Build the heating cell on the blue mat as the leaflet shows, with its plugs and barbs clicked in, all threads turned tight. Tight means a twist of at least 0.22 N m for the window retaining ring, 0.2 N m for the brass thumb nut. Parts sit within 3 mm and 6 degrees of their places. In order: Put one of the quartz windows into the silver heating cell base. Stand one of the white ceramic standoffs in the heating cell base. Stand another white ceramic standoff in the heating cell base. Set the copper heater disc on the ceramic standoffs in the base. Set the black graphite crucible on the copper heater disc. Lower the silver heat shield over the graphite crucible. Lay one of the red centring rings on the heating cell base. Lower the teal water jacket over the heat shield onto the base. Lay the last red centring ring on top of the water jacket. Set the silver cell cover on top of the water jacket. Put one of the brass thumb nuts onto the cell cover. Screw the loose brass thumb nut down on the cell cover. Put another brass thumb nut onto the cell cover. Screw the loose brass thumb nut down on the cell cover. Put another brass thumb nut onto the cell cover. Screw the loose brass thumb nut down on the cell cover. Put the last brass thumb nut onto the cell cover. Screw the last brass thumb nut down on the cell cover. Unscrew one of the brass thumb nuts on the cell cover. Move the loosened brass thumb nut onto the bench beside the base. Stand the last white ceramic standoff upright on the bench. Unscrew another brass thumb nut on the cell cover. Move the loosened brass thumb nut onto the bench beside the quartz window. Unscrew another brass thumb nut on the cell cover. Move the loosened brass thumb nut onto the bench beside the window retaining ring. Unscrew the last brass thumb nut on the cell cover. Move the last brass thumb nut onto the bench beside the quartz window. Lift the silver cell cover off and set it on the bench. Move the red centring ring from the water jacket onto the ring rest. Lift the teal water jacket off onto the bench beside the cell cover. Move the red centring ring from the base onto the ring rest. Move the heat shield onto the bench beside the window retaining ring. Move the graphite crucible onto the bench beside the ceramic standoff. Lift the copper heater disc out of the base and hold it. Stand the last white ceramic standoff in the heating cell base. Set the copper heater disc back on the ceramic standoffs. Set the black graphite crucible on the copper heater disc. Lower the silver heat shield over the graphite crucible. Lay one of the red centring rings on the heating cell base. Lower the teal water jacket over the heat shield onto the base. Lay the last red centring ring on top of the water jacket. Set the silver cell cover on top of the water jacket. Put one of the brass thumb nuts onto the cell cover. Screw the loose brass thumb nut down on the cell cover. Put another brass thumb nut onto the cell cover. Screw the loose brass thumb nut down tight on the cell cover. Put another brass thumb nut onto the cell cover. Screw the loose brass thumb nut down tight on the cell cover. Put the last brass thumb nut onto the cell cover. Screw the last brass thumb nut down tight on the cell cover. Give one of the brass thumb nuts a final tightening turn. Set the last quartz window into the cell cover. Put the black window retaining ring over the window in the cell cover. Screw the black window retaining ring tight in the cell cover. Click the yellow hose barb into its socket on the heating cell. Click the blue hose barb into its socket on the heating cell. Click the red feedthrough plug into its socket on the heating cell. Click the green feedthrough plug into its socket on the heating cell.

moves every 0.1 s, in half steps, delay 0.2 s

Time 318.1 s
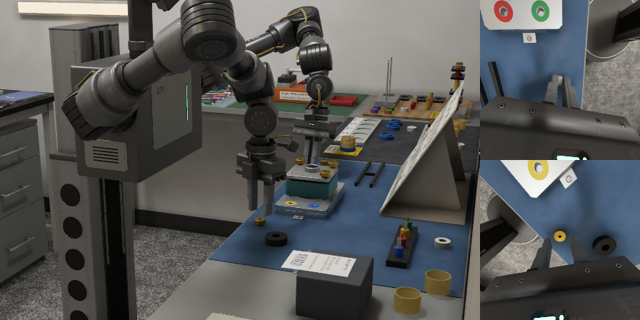C516 R513635607500600500571500430035e487528564 L550635698492599490419500559010e552542762

L501500498533514473500
L500500500533514473500
L501500498532514470500e491468371
L501500498532514470500e478470359
L501500498530514469500e465472354
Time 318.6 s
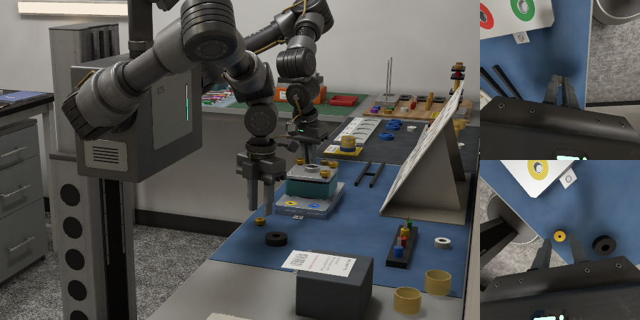C516 R513635608500600500571500430035e487528564 L550635697519596520428500569010e552533730

L503502499527514472500e463486366
L504504500523512475500e461496380
L502512501515506485500e469506412
L500520500508504492500e482510443
L498520499
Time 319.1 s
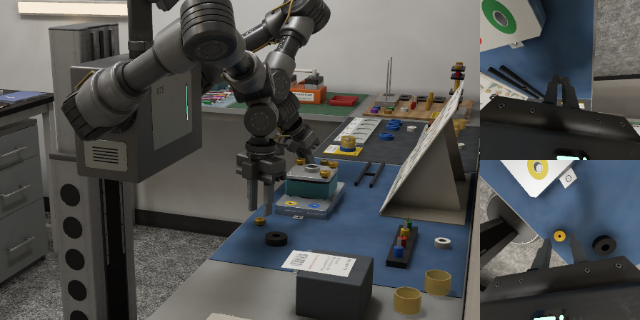C516 R513635607500600500571500430035e487528564 L551636697543583536435500576010e544529698

L500514500501500498500
hold
L500502500
hold
hold
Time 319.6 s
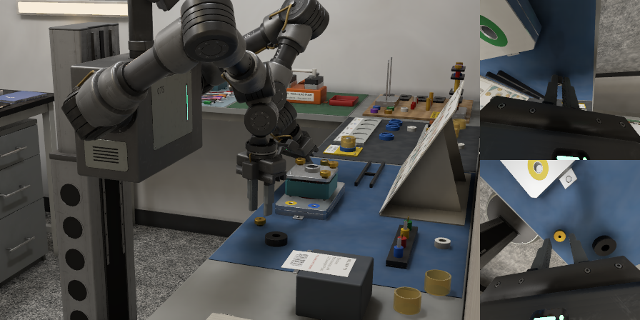C516 R513635607500600500571500430035e487528564 L551639697544582537436500577010e543532694

hold
L500502500
L499504502497500501500
L499506502
L500508500
L500508500
L500500500
hold
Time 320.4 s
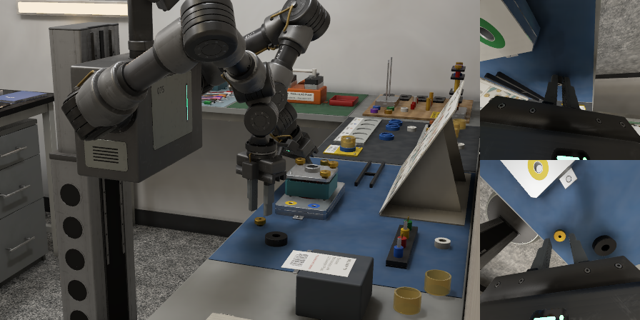C516 R513635607500600500571500430035e487528564 L551640697544582537436500577010e544533694

hold
hold
hold
hold
L500500500500500500515
hold
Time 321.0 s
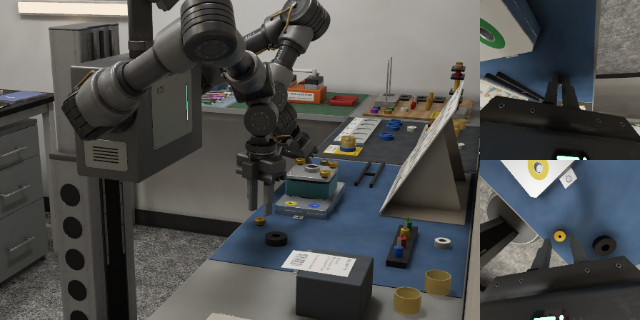C516 R513635607500600500571500430035e487528564 L551640697544582536436500577010e544533694

hold
hold
R500498500 L500498500
R500476500 L498480499
R500446500 L498456499
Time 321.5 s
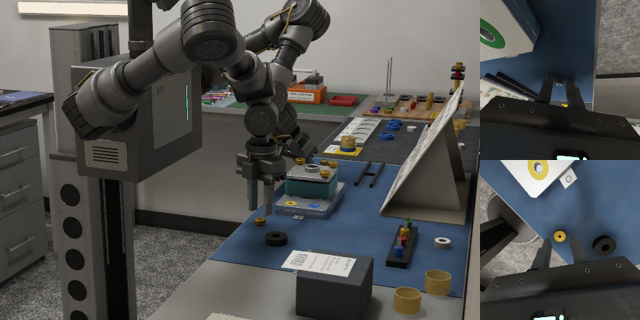C516 R513635607500600500571500430035e487528564 L551640697544582536436500577025e544533694

R497434501 L500426496499502502500
R497438501 L503406488496504505512
R500462500 L508416460489510515500
R502484501 L517438427481518525500e487454579
L522462405478522532500e501482561
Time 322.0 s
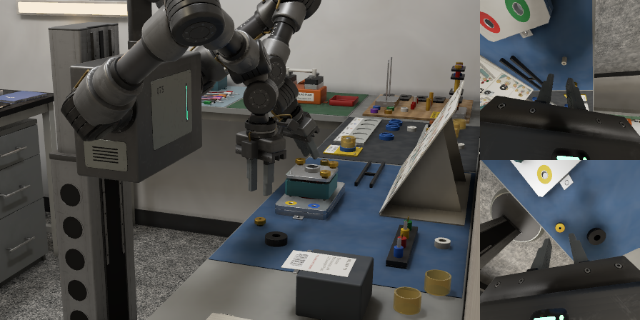C516 R513621607500600500571500430035e480520564 L551622693541586532439500579036e538517708

L523476397479522535500
L521482392479522535500
L520482394482524534500
L517484405484522533500
L516486420487518527500
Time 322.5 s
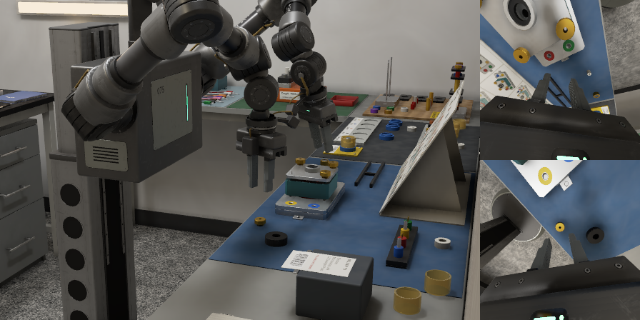C516 R513621608500600500571500430035e480520564 L557614666516598509456499590037e541518716

L509492441490512520500
L504500463493508512500
L503506482497504507500
L502508494
hold
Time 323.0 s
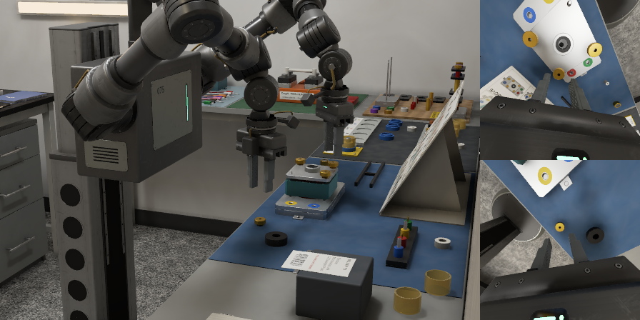C516 R513621607500600500571500430035e480520564 L560613652500600500466500594037e543522711

hold
hold
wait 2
L499516502
L499530502498500499500
L499532502
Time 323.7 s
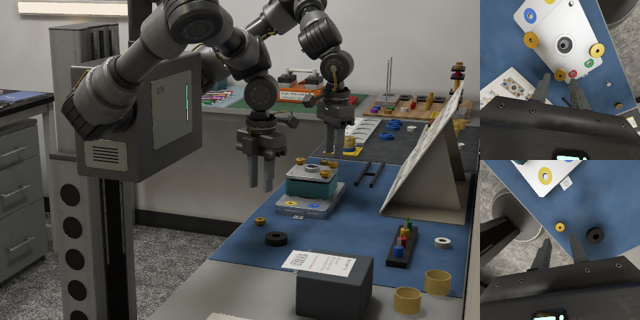C516 R513621607500600500571500430035e480520564 L560614652500600500466500594037e544523710

R500500500 L500524500
L500516500
L498508499
L500504500
R500500500
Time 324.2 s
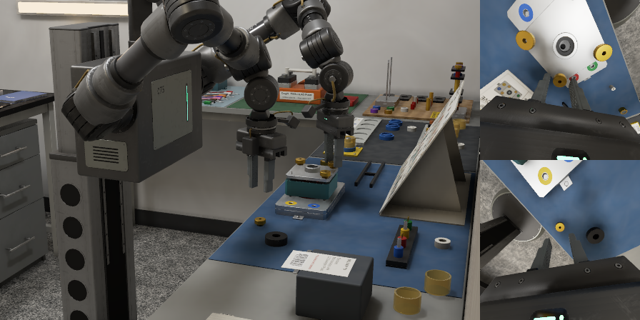C516 R513621607500600500571500430035e480520564 L559620653500600500466500594037e546527710

L500500500500500500479
hold
hold
hold
L500500500500498500500
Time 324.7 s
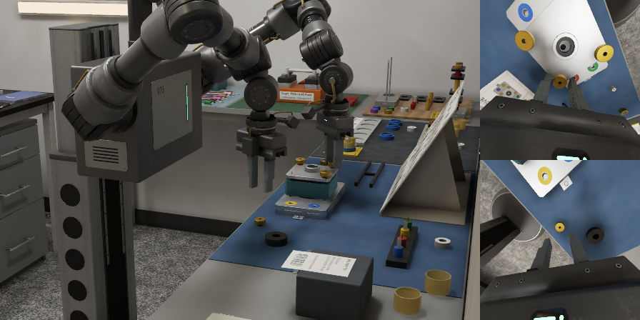C516 R513621607500600500571500430035e480520564 L559621653500600500466500594025e546527710

L500500500500484500500
L500500500500470500500
L500500500500460500500
L500500500500458500500
L500500500500456500500
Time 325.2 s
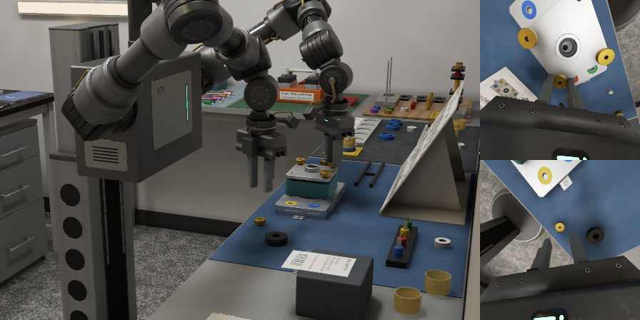C516 R513621607500600500571500430035e480520564 L559621653500600500454500589025e547528710

L500500500500456500500e502502501
L500500500500458500500
L500500500500460500500
L500500500500460500500
L500500500500460500500
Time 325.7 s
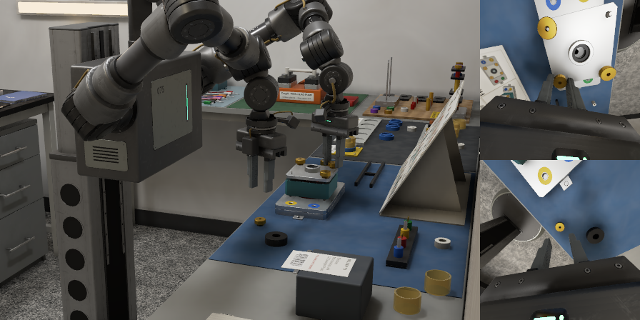C516 R513621607500600500571500430035e480520564 L559621652500600500424500565024e548529711

L500500500500458500500
L500500500500460500500
L500500500500474500500
hold
hold
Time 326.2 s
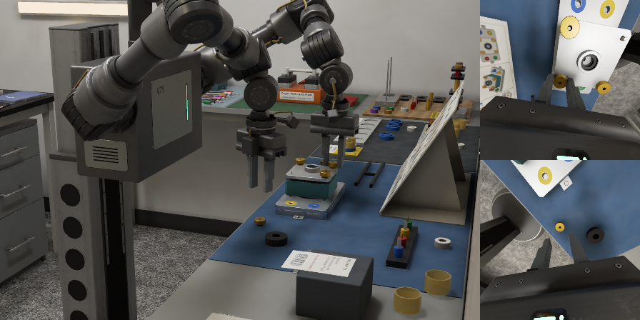C516 R513621607500600500571500430035e480520564 L559621652500600500407500536025e549531711

L500500500500482500500
L500500500500466500500
L500500500500460500500
L500500500500460500500
L500500500500460500500
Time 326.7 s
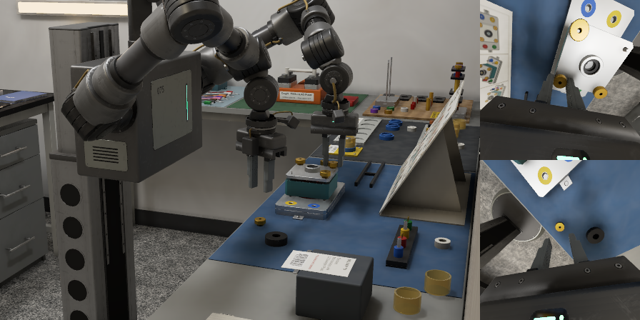C516 R513621607500600500571500430035e480520564 L559621653500600500402500520024e550532711

L500500500500458500500
L500500500500458500500
L500500500500460500500
L500500500500474500500
hold
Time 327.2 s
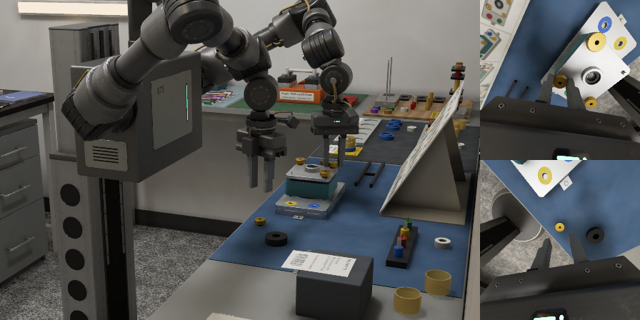C516 R513621607500600500571500430035e480520564 L559621653500600500401500484025e551534712

hold
L500500500500452500500e496494500
L500500500500406500500e496492500
L500500500500386500500
L500498500500382500500e500498500
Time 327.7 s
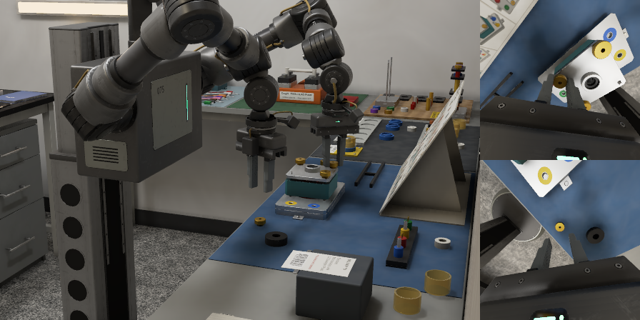C516 R513621607500600500571500430035e480520564 L559621652500600500410500456025e551534712

L500498500500382500500
L500498500500382500490e498496499
L500498500500384500500e496494500
L500498500500384500500
L500498500500384500500e499498502
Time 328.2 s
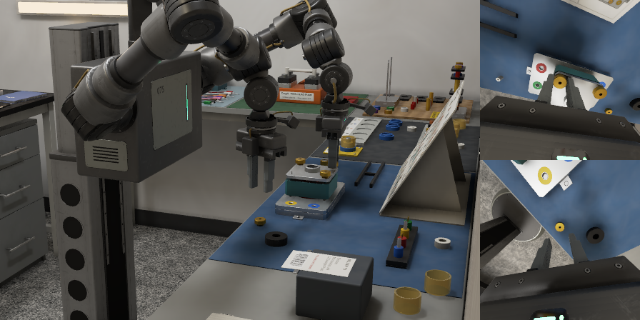C516 R513621607500600500571500430035e480520564 L559621653500600500495500400024e551534712

L500498500500382500500
L500498500500382500500e496494498
L500498500500382500500e497494501
L500498500500384500500
L500498500500382500500e500498500
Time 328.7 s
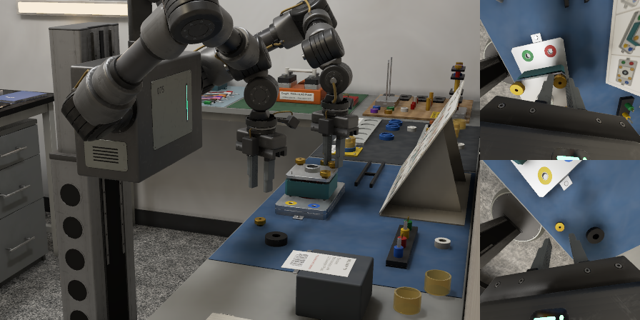C516 R513621607500600500571500430035e480520564 L559621653500600500585500447024e551534712

L500498500500384500500
L500498500500384500500e496492500
L500498500500382500500e496494500
L500498500500390500500
L500498500500428500500
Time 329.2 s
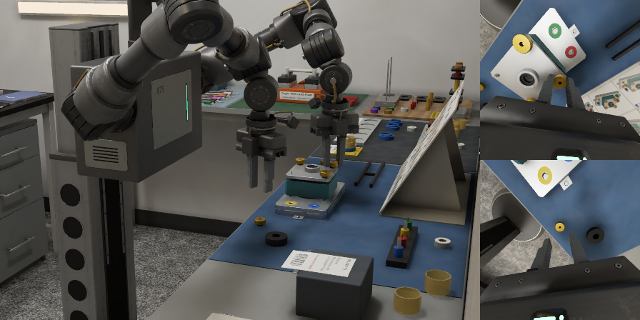C516 R513621607500600500571500430035e480520564 L559621653500600500588500548024e551534711

L500498500500470500511
hold
L500498500500510500500
L500500500500550500500
L500500500500592500500e490482498
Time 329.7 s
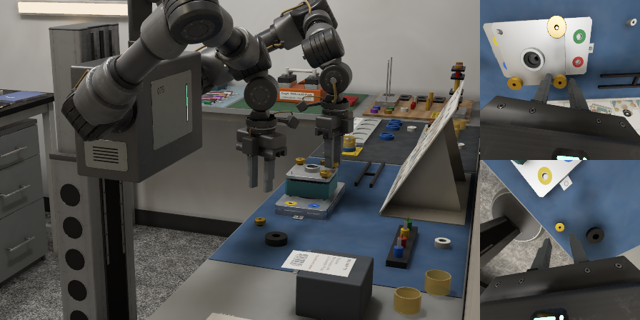C516 R513621607500600500571500430035e480520564 L559620653500600500559500580035e552535712

L499500502500612500500
L497500501500614500500e486476497
L498500499500614500500
L500500500500614500500
L500500500500616500500e485480494
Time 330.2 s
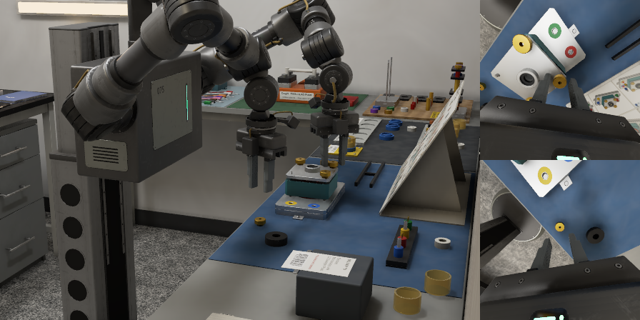C516 R513621607500600500571500430035e480520564 L559620653500600500600500508035e549530711

L500500500500616500500
L500498500500616500500
L500500500500616500500e483478493
L500500500500614500500
L500498500500614500500e493490497
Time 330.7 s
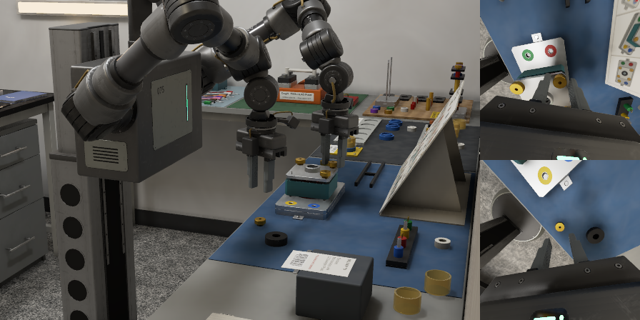C516 R513621607500600500571500430035e480520564 L559621653500600500556500417035e545525709

L500498500500614500500
L500500500498614499500e499498502
L499500502498614499500e499500502
L499500502500614500500e502502501
L500500500501616498500e501500498
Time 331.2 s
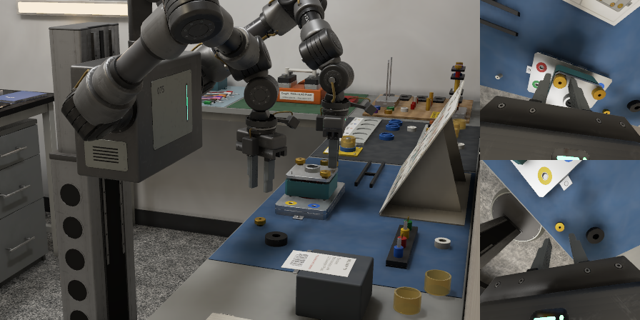C516 R513621607500600500571500430035e480520564 L559620652500600500458499409035e543523709

L498500499500616500500e502502501
L500500500500614500500
L502500501500614500500e502502501
L500500500500614500500
L498500499500614500500e504504502
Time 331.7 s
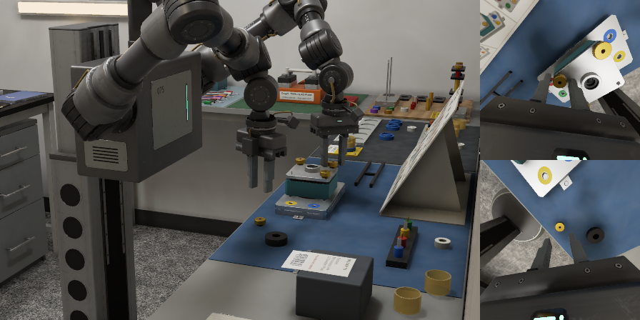C516 R513621607500600500571500430035e480520564 L560620653500600500400500491035e543523709

L500498500500616500500
L500500500500616500500e498498499
L500500500500616500500e499500502
L497500501500608500486
L500500500500570500500
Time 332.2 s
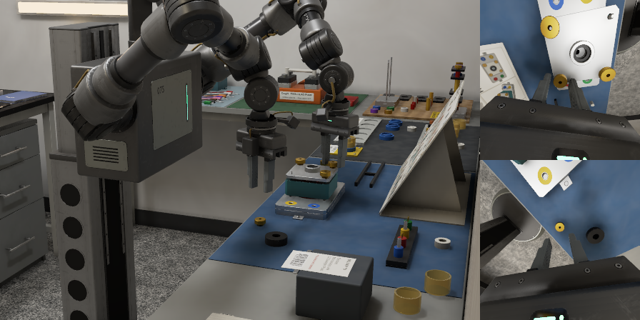C516 R513621607500600500571500430035e480520564 L560620653500600500443500582035e543523708

L500500500500530500500
hold
hold
L500500500500500500500
L500500500500500500495
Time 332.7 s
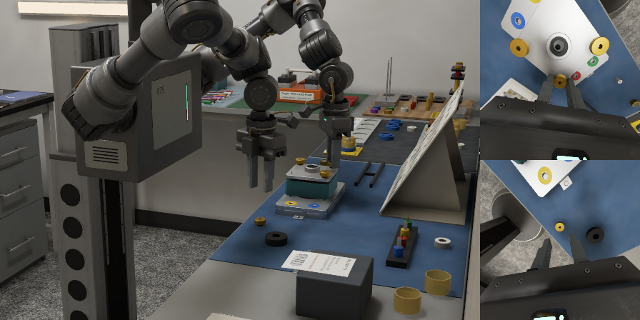C516 R513621607500600500571500430035e480520564 L559621653500600500482500598025e542522708

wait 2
L500498500500454500500
L500498500500408500500
L500498500500386500500
L500498500500384500500
L500498500500384500500
L500498500500386500500
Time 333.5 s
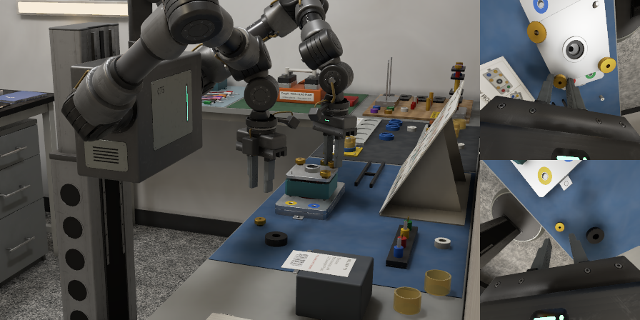C516 R513621607500600500571500430035e480520564 L559621653500600500427500568025e546526710

L500498500500386500500
L500498500500386500500e512516507
L500498500498386499500
L500498500500386500500
L500498500500386500500
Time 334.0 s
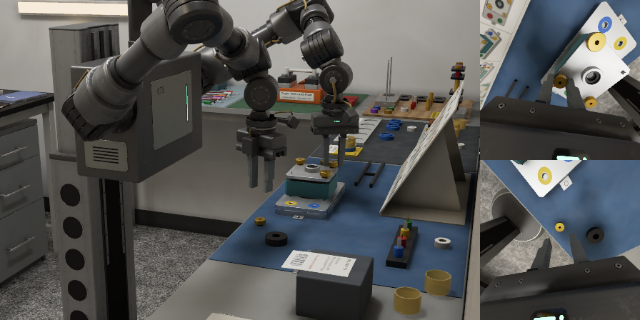C516 R513621607500600500571500430035e480520564 L559620653500600500404500471025e550532711

L500498500500386500500e503504503
L500498500500386500500e497494501
L500498500500386500500e499498502
L500498500500386500500e497496501
L500498500500384500500
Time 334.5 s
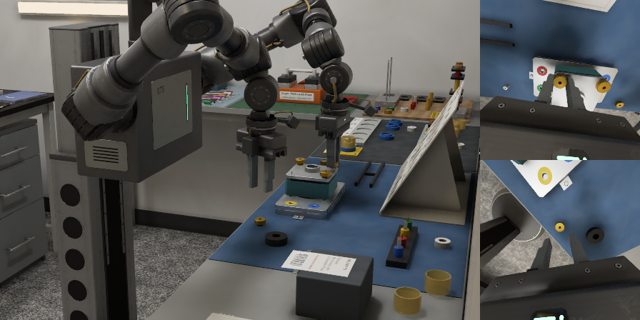C516 R513621607500600500571500430035e480520564 L559620653500600500477500403025e551534712

L500498500500384500500e497494501
L500498500500386500500
L500498500500386500500e500500500
L500498500500386500500e497494501
L500498500500386500500
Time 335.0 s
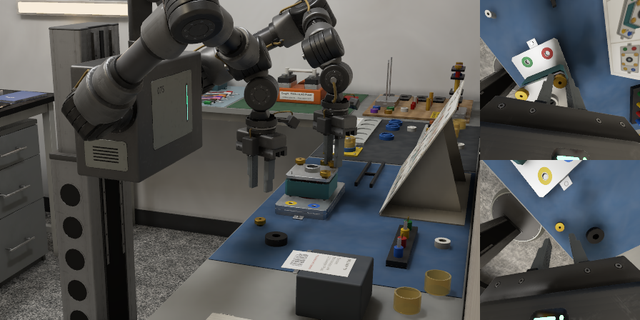C516 R513621607500600500571500430035e480520564 L559620653500600500572500431025e551534712

L500498500500384500500e497496501
L500498500500384500500e497496501
L500498500500386500500e500500500
L500498500500386500500e499498502
L500498500500392500500
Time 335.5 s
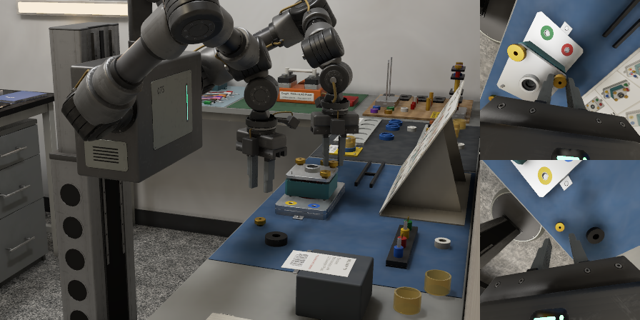C516 R513621607500600500571500430035e480520564 L559620653500600500596500528025e551534712

L500498500500430500500
L500498500500470500510
L500498500500494500500
L500498500500510500500e496492500
L500498500500550500500e491484501
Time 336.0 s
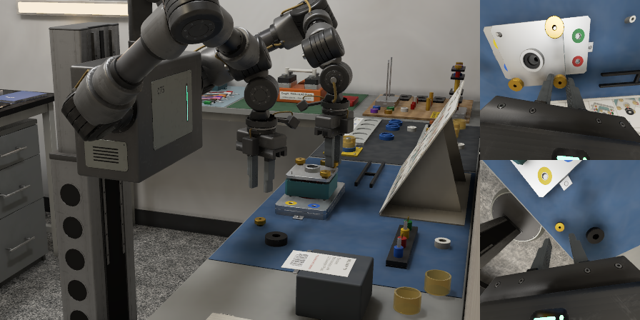C516 R513621607500600500571500430035e480520564 L559620653500600500561500579025e552535712

L499500502500590500500
L497500501500612500500
L500500500500616500500e486478497
L500500500500614500500
L500500500500614500500
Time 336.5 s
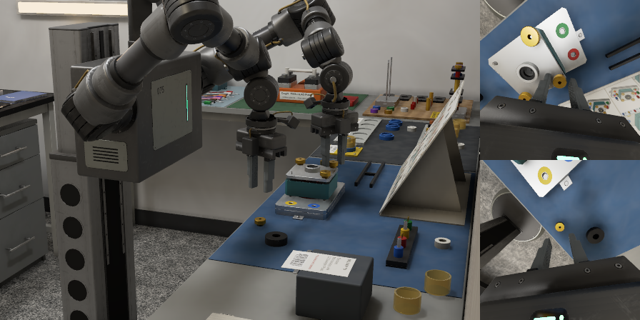C516 R513621607500600500571500430035e480520564 L559620653500600500597500526035e549531711

L498500499500614500500e485478494
L500500500500614500500
L500498500501616498500
L500500500500614500500e483480493
L500500500500614500500
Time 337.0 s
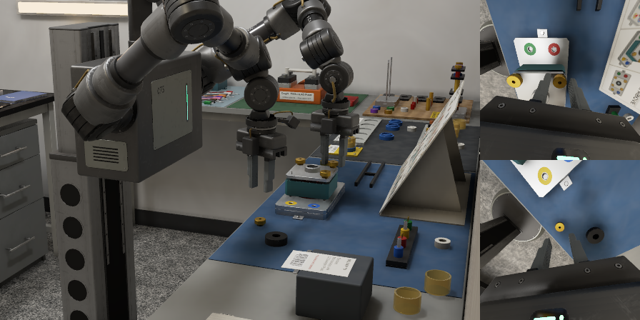C516 R513621607500600500571500430035e480520564 L560620653500600500571500430035e545525709

L499500502500614500500e496494500
L499498502500616500500
L500500500500616500500e503502503
L500500500500614500500
L500500500500614500500e503504503
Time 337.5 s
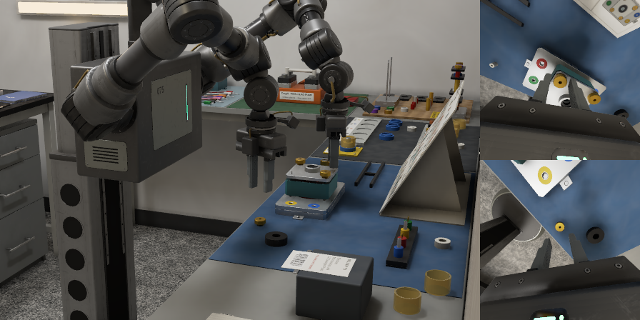C516 R513621607500600500571500430035e480520564 L560620653500600500475500403035e543523709

L500498500500616500500
L500500500500616500500e501500503
L500500500500614500500
L500500500500614500500e503502503
L500500500500614500500
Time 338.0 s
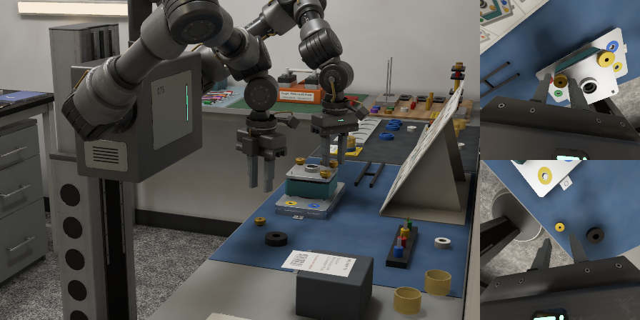C516 R513621607500600500571500430035e480520564 L559620653500600500404500473035e543523708

L498500499500614500500e503504503
L499500502500616500500
L500500500500616500500e503502503
L500498500500614500500
L500500500500606500487
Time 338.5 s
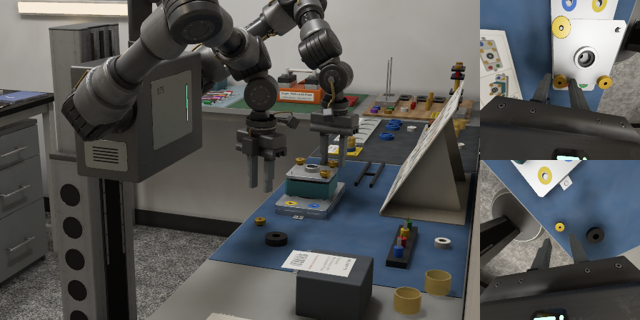C516 R513621607500600500571500430035e480520564 L560620653500600500428500570035e543523709

L500500500500572500500
L498500499500530500500
L497498501500508500494
hold
hold
